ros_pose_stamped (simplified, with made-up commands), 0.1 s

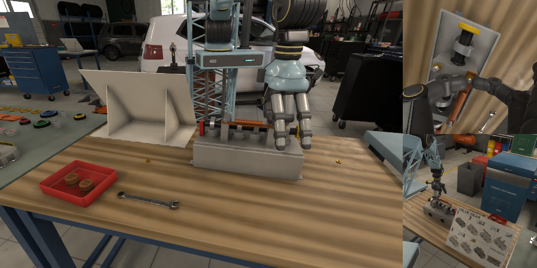R 768 -21 161, -2 0 -100, 99 -10 -2, 6, tips 0 -16 157, 30 113 166, 0 13 159, -30 112 167. Base. Camera 1221 -312 394, -87 16 -47, 18 98 0
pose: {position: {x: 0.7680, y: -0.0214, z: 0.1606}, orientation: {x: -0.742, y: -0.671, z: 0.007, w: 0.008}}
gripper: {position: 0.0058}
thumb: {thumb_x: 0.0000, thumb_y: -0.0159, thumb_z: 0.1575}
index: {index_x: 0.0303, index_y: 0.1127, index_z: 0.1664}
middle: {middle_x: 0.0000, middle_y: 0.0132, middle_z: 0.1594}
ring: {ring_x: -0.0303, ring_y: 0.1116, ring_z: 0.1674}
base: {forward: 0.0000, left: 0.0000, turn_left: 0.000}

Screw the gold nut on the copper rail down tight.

pose: {position: {x: 0.7681, y: -0.0213, z: 0.1595}, orientation: {x: -0.863, y: -0.505, z: 0.006, w: 0.009}}
gripper: {position: 0.0000}
thumb: {thumb_x: 0.0000, thumb_y: -0.0099, thumb_z: 0.1543}
index: {index_x: 0.0303, index_y: 0.1046, index_z: 0.1714}
middle: {middle_x: 0.0000, middle_y: 0.0037, middle_z: 0.1544}
ring: {ring_x: -0.0303, ring_y: 0.1036, ring_z: 0.1724}
base: {forward: 0.0002, left: 0.0000, turn_left: 0.000}
